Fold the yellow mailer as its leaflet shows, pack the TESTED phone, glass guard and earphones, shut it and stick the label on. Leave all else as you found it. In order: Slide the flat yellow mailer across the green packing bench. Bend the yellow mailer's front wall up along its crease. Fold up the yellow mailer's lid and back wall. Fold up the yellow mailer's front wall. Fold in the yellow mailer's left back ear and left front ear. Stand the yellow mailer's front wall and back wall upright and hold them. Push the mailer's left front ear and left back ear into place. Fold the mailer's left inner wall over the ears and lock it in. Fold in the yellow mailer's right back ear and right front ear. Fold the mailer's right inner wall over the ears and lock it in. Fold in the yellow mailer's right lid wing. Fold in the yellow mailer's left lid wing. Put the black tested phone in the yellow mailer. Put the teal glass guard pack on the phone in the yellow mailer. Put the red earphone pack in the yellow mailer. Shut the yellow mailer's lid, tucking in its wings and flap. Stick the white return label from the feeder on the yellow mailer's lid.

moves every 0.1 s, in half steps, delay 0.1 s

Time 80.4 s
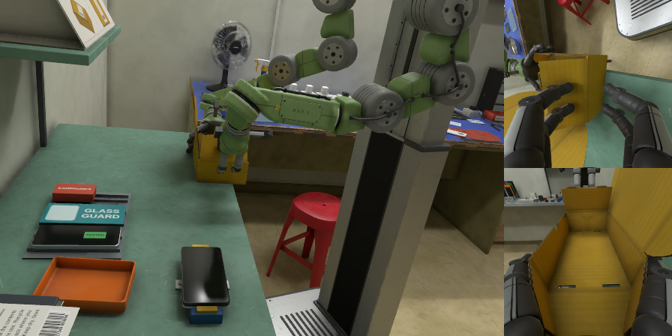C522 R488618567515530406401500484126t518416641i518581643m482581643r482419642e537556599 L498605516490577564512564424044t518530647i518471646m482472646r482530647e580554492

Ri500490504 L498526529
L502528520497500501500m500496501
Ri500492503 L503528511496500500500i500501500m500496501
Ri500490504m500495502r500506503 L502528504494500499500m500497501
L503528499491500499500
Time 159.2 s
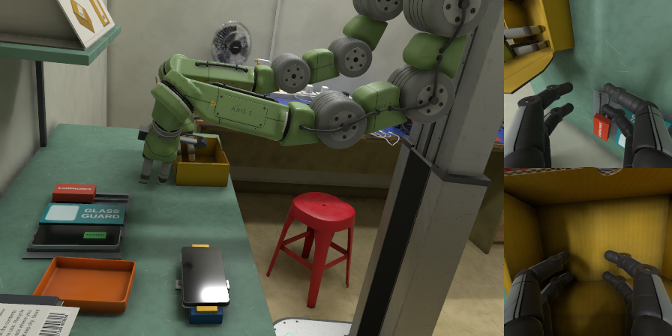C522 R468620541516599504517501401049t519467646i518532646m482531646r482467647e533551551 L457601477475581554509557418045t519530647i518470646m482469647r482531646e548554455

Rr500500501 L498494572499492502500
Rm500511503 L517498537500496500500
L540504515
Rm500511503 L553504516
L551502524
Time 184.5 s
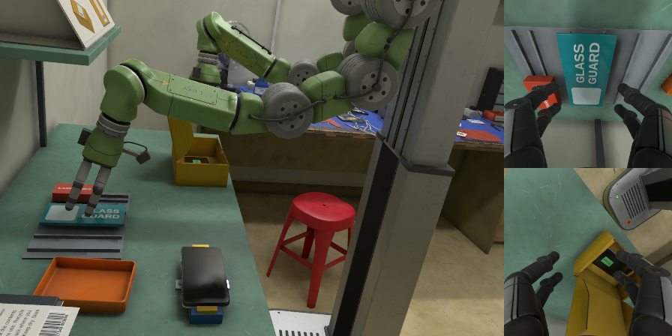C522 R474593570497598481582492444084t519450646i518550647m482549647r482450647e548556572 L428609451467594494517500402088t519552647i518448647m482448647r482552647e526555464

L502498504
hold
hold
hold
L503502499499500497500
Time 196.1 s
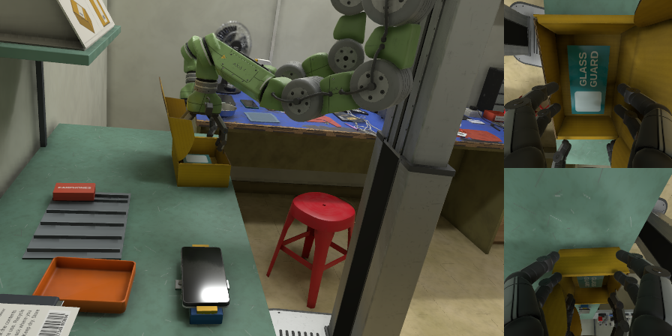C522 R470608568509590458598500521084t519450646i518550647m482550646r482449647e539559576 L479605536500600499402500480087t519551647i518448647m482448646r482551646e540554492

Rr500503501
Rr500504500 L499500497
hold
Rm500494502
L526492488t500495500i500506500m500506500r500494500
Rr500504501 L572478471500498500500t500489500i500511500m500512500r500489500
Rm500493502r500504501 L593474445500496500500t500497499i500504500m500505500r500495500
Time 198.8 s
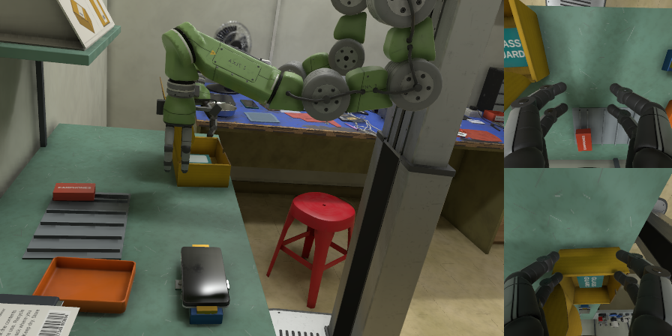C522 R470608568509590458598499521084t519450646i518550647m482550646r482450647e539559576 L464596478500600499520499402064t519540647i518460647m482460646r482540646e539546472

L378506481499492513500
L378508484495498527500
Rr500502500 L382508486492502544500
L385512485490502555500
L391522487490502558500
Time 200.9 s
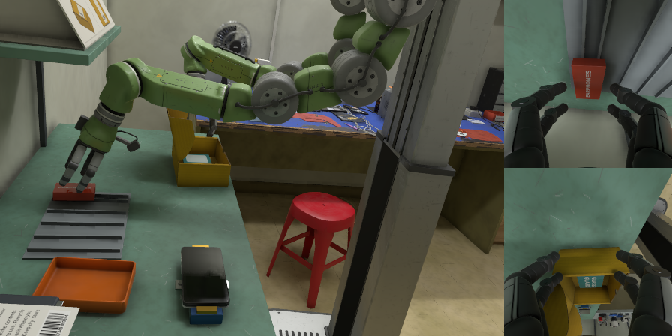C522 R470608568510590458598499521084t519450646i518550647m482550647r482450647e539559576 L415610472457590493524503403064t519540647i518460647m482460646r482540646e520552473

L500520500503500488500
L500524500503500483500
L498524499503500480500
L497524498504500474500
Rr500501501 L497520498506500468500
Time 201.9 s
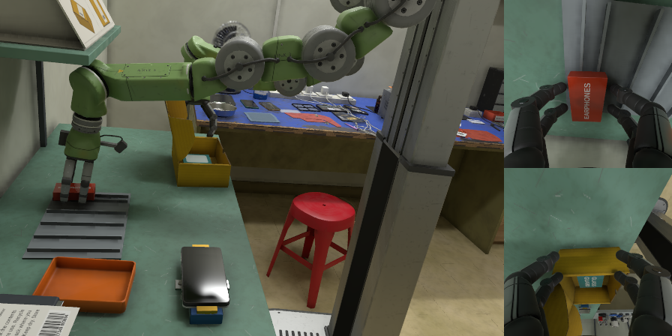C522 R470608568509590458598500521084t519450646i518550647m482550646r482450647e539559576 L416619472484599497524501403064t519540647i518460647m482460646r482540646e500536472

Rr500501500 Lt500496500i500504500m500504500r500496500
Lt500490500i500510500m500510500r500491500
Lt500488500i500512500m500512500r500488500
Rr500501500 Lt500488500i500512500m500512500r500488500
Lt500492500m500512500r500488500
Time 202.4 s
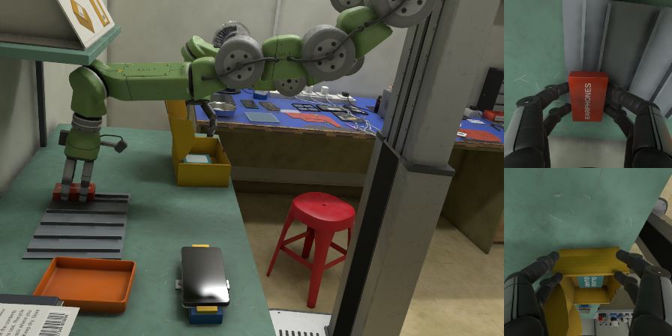C522 R470608568509590458598500521084t519450646i518550647m482550646r482450647e539559576 L415619472484599497524501403047t519530647i518468647m482468647r482531647e500536472

Lt500497499i500504499m500503499r500497499
Rm500495502 Lt500494498i500510498m500509498r500493498
Lt500491497i500515496m500514496r500488496
Lt500490497
Lr500487497
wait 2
L510494499497500512500e541546502
L522488502495500523500
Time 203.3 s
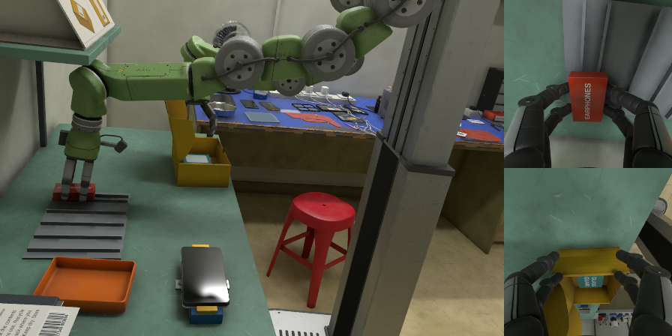C522 R470608568510590458598499521084t519450646i518550647m482550646r482450646e539559576 L415618472483599497524501403044t519530646i518469647m482469646r482530646e503539472

L550482507
L566474510501500503500
Rr500500501 L583466514502502489500
L597458515503504480500
L603452516503510483500
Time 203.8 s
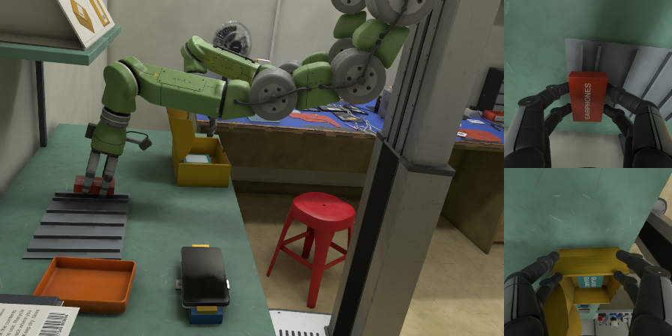C522 R470608568510590458598499521084t519450646i518550647m482550647r482450647e539558576 L431612475479598496523501403044t519530646i518469647m482469646r482530646e523550473

L604450517501516491500
L598452520500528496500
L585456526499542497500
L558472529499552497500
L530488531499558497500
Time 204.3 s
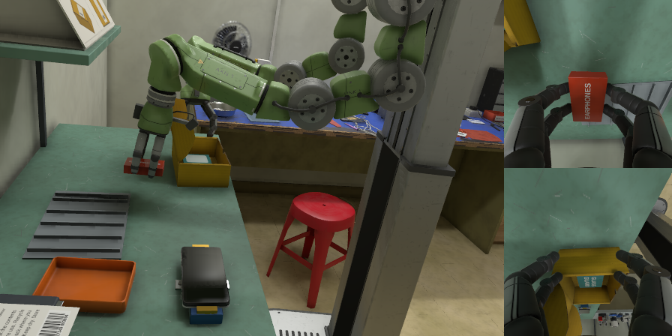C522 R470608568509590458598499521084t519450646i518550647m482549647r482450647e539558576 L456599481483599500498500400044t519530646i518469647m482469646r482530646e543553473

Rr500501500 L512498533502560497500
Re512510496 L508500533502560497500e492508505
L512498531501558498500
Rm500495501 L523498531500558500500
L554500524500556500500
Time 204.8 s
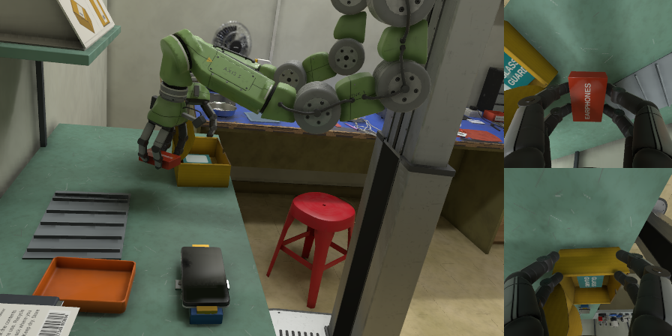C522 R470608568510590458598499521084t519450646i518550647m482550647r482450647e539558576 L460598489487599508451501413044t519530646i518469647m482469646r482530646e542554474

L586500513500554500500
Rr500499500 L606500504501550498500
L615500500501546498500
L616500499499548497500
L613500504499552497500
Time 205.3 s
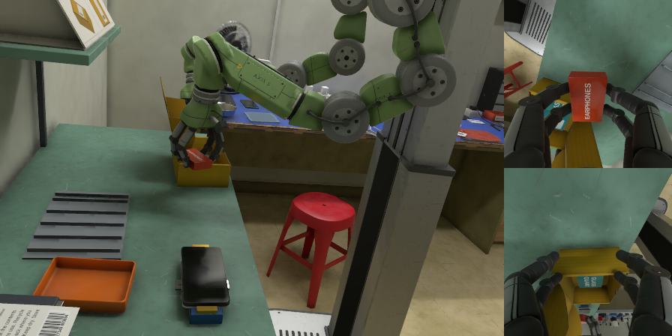C522 R470608568510590458598499521084t519450646i518550647m482550646r482450646e539558576 L482598493491599513416500446044t519530646i518469647m482469646r482530646e560557471

L581502536499544497500
L544504574501532498500
L506506600501518498500
Rm500497502r500502501 L481506611
Re512520496 L466504613501500498500e462496519
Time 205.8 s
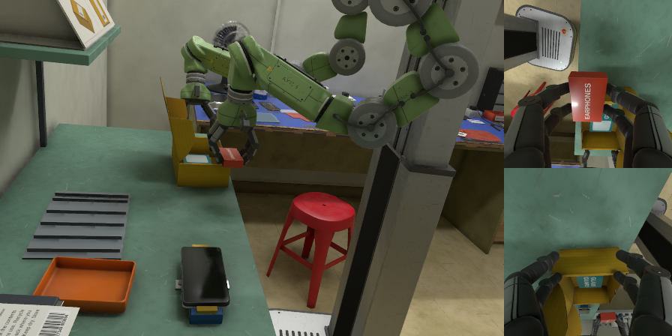C522 R471608568510590458598499521084t519450646i518550647m482549646r482449646e539558576 L500599506497599515403500477044t519530646i518469647m482469646r482530646e570557470

Rm500497502 L461506610
L445512593
L431518570
L430520544
L440516524
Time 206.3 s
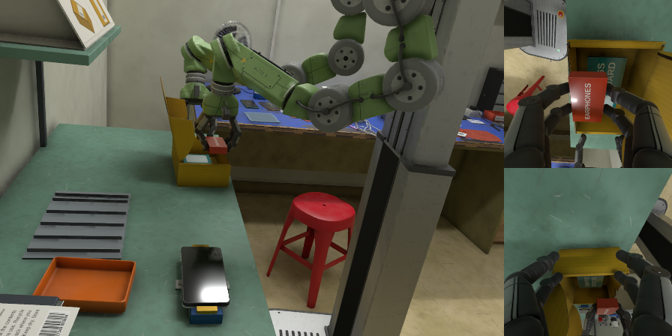C522 R470608568509590458598499521084t519450646i518550647m482550647r482450647e539559576 L485603533498599514402501478044t519530646i518469647m482469646r482530646e549555484

L463510510
hold
Rm500496501
Rr500499500
Rm500496501 L499502497
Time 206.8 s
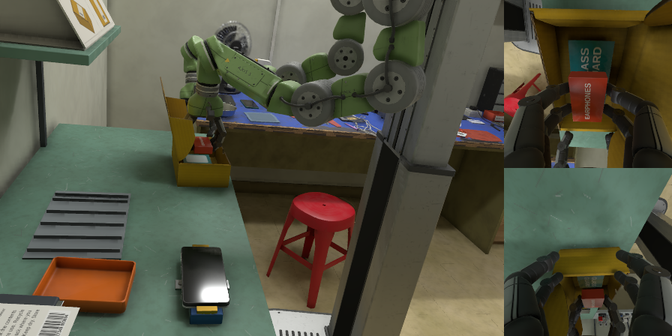C522 R470608568509590458598499521084t519450646i518550647m482550647r482450647e539559576 L479604536498599515403501478044t519530646i518469647m482469646r482530646e545555486

L499520497
L499540497
L499544497
L499538497
L501532498
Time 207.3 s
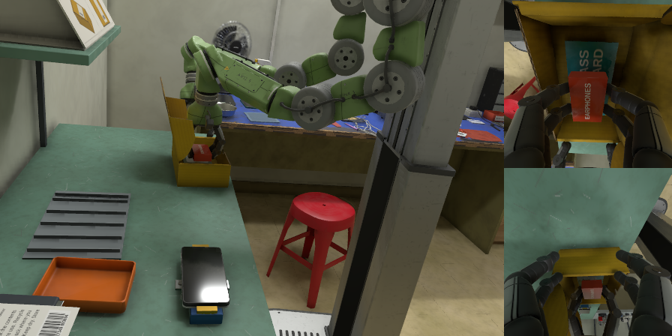C522 R470608568509590458598499521084t519450646i518550647m482550646r482450647e539559576 L479612536498599515403501478044t519530646i518469647m482469646r482530646e545557485

L501528498
L501516498
hold
hold
Lt500495499i500508499m500508499r500493499
Lt500499500i500501500m500501500r500499500
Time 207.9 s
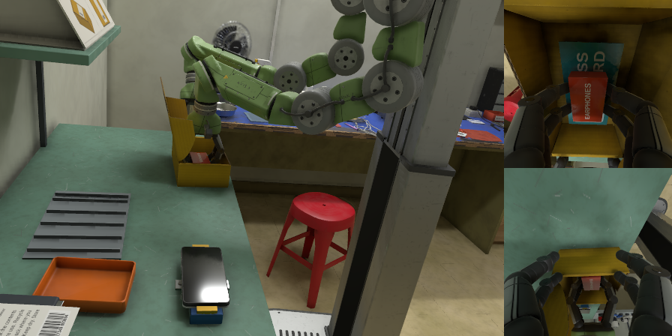C522 R470608568509590458598499521084t519450646i518550647m482550646r482450646e539559576 L479617536497599515403501478044t519530646i518469647m482469646r482530646e546559485

Lt500501500i500499500m500499500r500501500
Lt500501500i500498500m500498500r500501500
Lt500502500i500498500m500498500r500502500
Lt500503500i500497500m500498500r500502500
Rm500497502 Lt500506500i500495500m500496500r500504500
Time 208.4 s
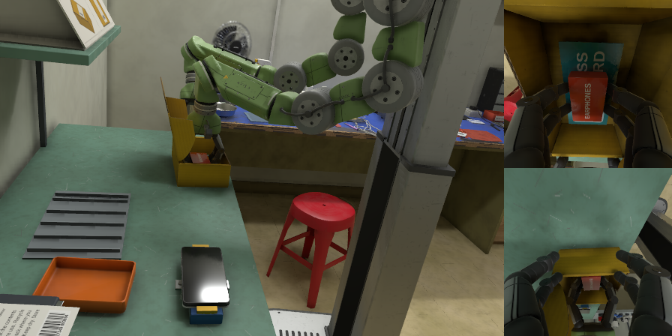C522 R470608568509590458598499521084t519450646i518550647m482550646r482450646e539559576 L479617536497599515403501478049t519532647i518467646m482467647r482532647e546559485

Lt500506500i500494500m500497500
Lt500505500
L501502498t500504500i500495500
hold
hold
L504484498i500498501
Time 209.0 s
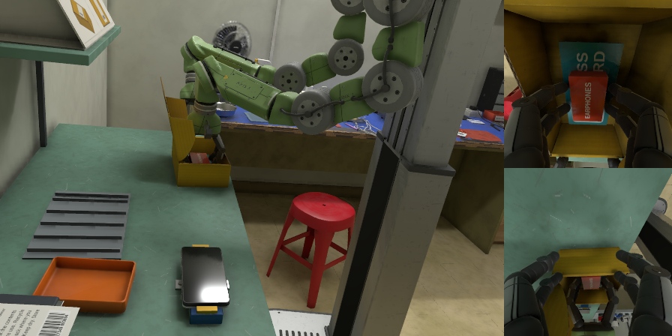C522 R470608568510590458598499521084t519450646i518550647m482550647r482450647e539559576 L479617536497599515403501477060t519538646i518462646m482464647r482536647e546559485

L509446496t500500501i500500501
R508508495 L523420489t500497500i500505500m500504500r500496500
R507496497501498503500 L547424473t500493499i500511498m500509498r500491498
R506484499502498504500 L560444452503500499500t500499500i500501500m500501500r500500499
R504472500 L556464429506500501500t499500500i500499500m500497500r500504500
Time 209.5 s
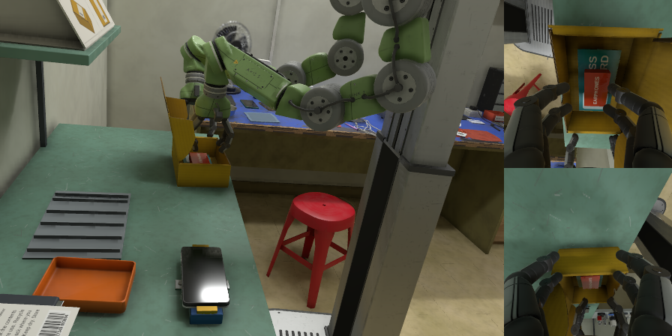C522 R470608568510590458598499522084t519450646i518550647m482548648r482450647e539559576 L486602532497599515403500477052t519535646i518467646m482469646r482531646e550555483

R503466502505498503500m500501499 L546478413511500502500t500502501m500494501r500506501
R504468505506498501500m500502499 L538486404512502503500
R501470506506500501500m500503499 L529492419511502502500
R500470507504500500500m500502499e501474498 L515496457504500500500
R501476506504500500500e503472499 Le497520501
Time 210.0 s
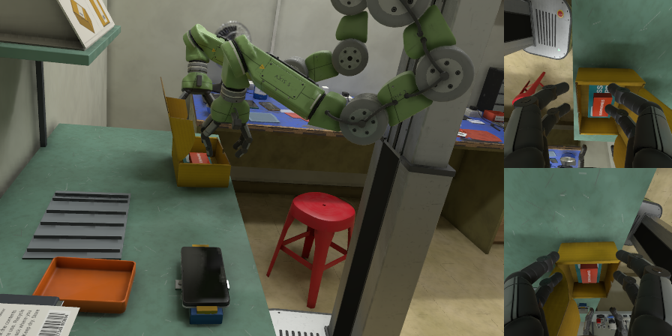C522 R471599569509592462597500523084t519450646i518550647m482550647r482450647e539554576 L496597511495597525403500478057t519537647i518464646m482464647r482536646e569555470

R501488506 L500502500
hold
hold
hold
hold
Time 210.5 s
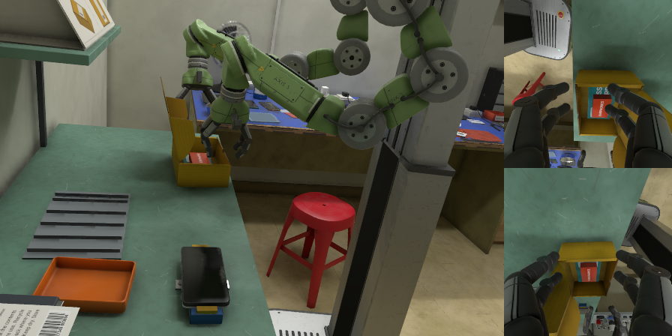C522 R471597570509593464597500522084t519450646i518550647m482550647r482450647e540552575 L495598511495597524403500477057t519537647i518464646m482464647r482536646e568559471

hold
R503498499
hold
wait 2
B493497499
B480491499
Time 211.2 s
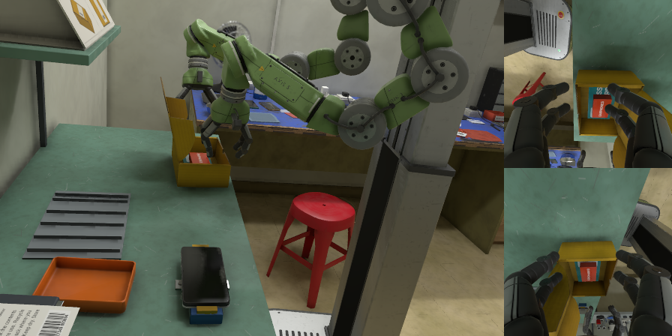C522 R471597570509593464597500522084t519450646i518550647m482550647r482450647e541552576 L495598511495597524403500477057t519537647i518464646m482464647r482536646e569559471

B466484498
B456479497
B451477496
B453478497
B461482498
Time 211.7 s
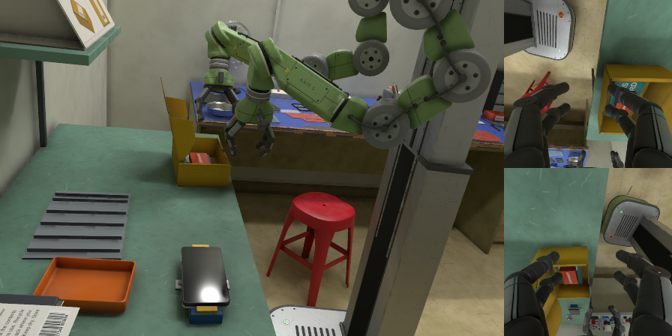C522 R493597581508593463598500521084t519450646i518550647m482550647r482450647e564552587 L517597522495597524402500479057t519537647i518464646m482464647r482536646e591559482

B474488499
B489495499
hold
hold
hold
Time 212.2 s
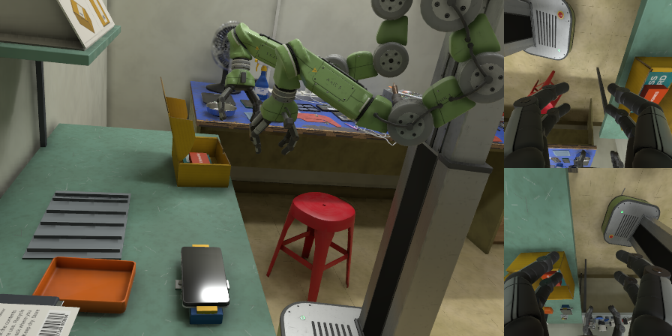C522 R501597585508593463598500521084t519450646i518550647m482550647r482450647e570552590 L525598526495597524402500479057t519536647i518464646m482464647r482536646e597559485

hold
hold
hold
hold
hold
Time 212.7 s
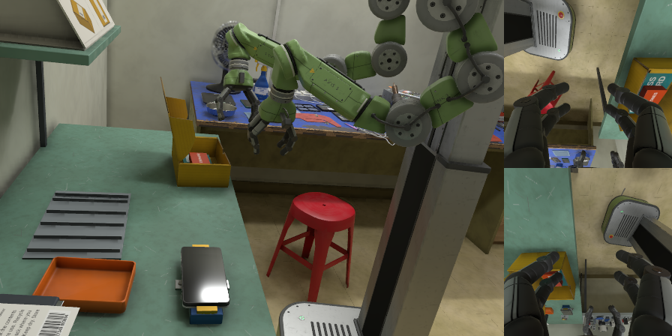C522 R502597586508593463598500521084t519450646i518550647m482550647r482450647e570552590 L526597527495597524402500479057t519536647i518464646m482464647r482536646e597559485

hold
R474468481511500509500t500503500i500497500m500497500r500502500e494486491 L472500469511500502500t500502500i500497500m500497500r500503500
R447434467521502520500t500505500i500495500m500495500r500505500e483476482 L445500440518500504500t500508500i500492500m500492500r500508500
R435420460525502525500m500495500 L433502426522498506500t500513500i500486500m500487500r500514500
R436424458525502525500i500495500m500495500r500505500 L432502427524498508500
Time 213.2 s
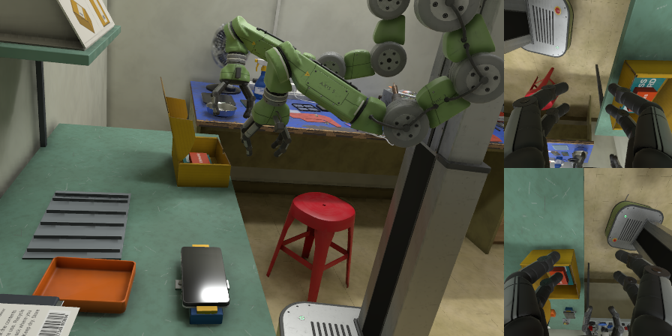C522 R495591583502595470598505521080t519452646i518548647m482548647r482451647e568549588 L519598521494595531402501479061t519539647i518462646m482461647r482538647e595559485

R435424457525502525500t500502500r500504500 L429502428524498508500
R436426456521502523500 L429502428522498506500
R448436440515502518500t500502500 L431502429522498506500
R464446421508500514500t500505500i500491499m500491499r500509499 L432506439524498508500m500499500
R474454409503500511500t500501500i500499500m500499500r500501500 L436522474528498508500
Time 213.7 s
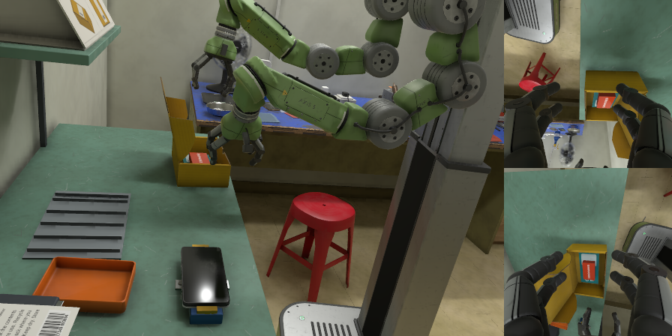C522 R477571569481598491595521521071t519456646i518543647m482543647r482457647e558543579 L497599501489584553402501478083t519549647i518450646m482451647r482550646e578560480

R479458405500500512500i500501500m500501500r500499500 L443538512528500508500
R480462403498500511500 L459546529522500506500
R477466404497500508500 L475544529515498507500
R471478402497500508500 L489538521507498504500
R465490405496500510500 L500532512
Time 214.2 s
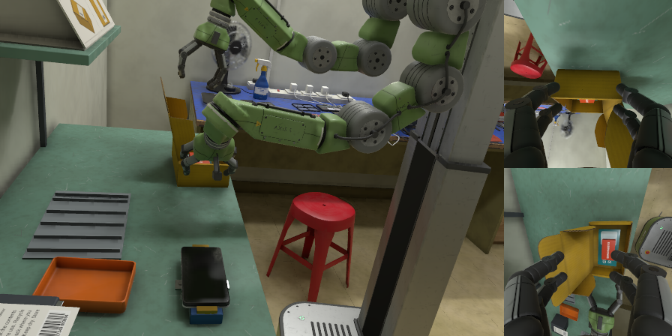C522 R470561545473596491594528522069t519457646i518542647m482542646r482457647e553538570 L485607503485572568402500478084t519550647i518450646m482450647r482550646e570563478

R455508416496500510500 L502520504
R450524432496500510500 L505510503500500500500
R462542462
R481552488497500505500 L502498504
R496536502
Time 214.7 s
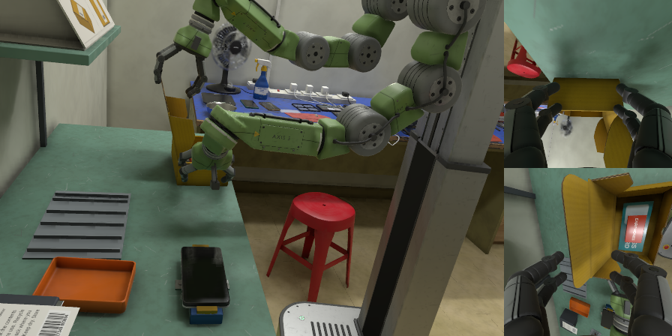C522 R458567525467594490592534521070t519457646i518543647m482543646r482457647e545538560 L485612504484571569403500478084t519550647i518450646m482450647r482550646e571564478

hold
hold
hold
Lr500499500
R501500503
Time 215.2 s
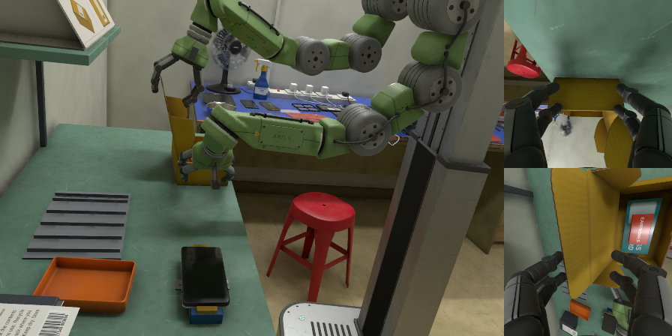C522 R458570525466593489591536520070t519457646i518543647m482543646r482457647e546539560 L485612504484571569403500477084t519550647i518450646m482450647r482551646e571564478

R501500506
L502498504
hold
R502498504 L502498504r500499501
hold
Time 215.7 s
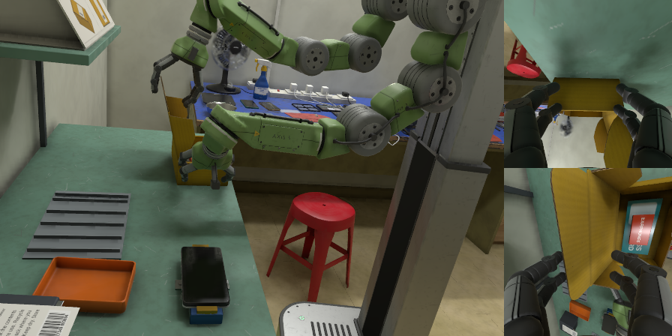C522 R458570525466593489591536520070t519457646i518543647m482543646r482457647e546539560 L485612504484571569403500477084t519549647i518450646m482450647r482550647e571564478

hold
L502486501
L501476503
L499478513
L499486521r500500499
L498494515r500501499
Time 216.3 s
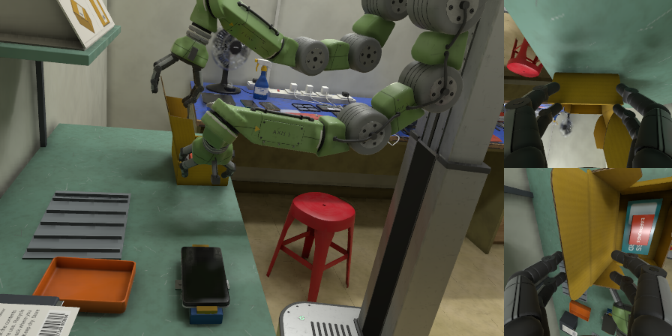C522 R458570526466593489591536520070t519457646i518543647m482543646r482457647e546539561 L485609506484571569403500478084t519549647i518450646m482450647r482549647e571563479

L499502509
L501508503r500501500
R508500503 L502512501
R535502512 L502514501
R564504523501500498500 L504520500
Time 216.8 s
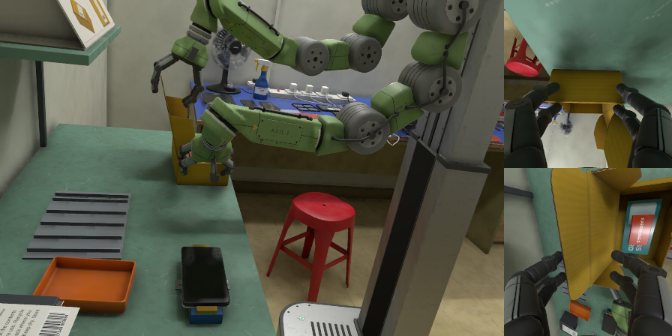C522 R459570526466593489591536520070t519457646i518543647m482543646r482457647e548541561 L484609507484570569403500477084t519550647i518450646m482448646r482549646e570563479

R578506527 L506520501
R579508528 Lm500503500r500503500
R578512527502500497500t499501500 Lm500503501
R577518524e557534521 Lm500504501e503502502
R575526523 Lr500503501
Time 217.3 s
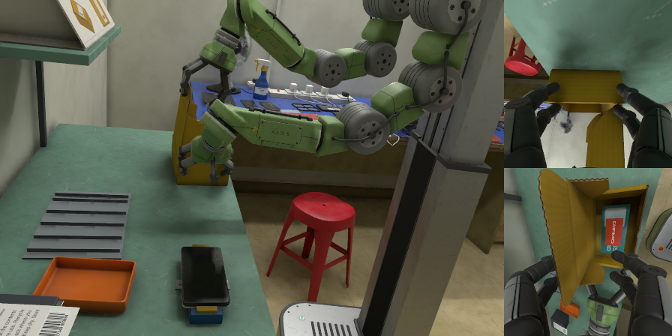C522 R477571532466593489591536521070t519456646i518543647m482543646r482457647e561548566 L484609507483569570403500477084t519550647i518450646m482448646r482549646e570563478

R573534522499500497500
R571540518r500501500 Lm500505501
R568546516 Lm500506502r500504501
R561552516500500500500t501502500
R553556514499500502500r500502500 Lm500506502r500504501
